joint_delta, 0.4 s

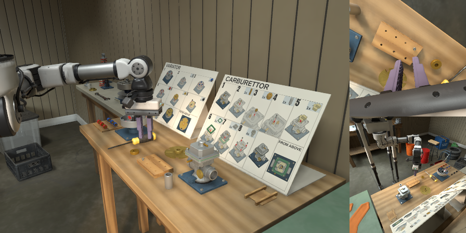R joints -84 90 85 118 88 95 94, 630 179 114, 1 0 -100, -78 63 0, 20. Torso joints 645. Base. Camera 341 -644 462, 41 85 -32, 90 -44 -3

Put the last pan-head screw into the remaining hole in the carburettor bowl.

R473457585510580453515500
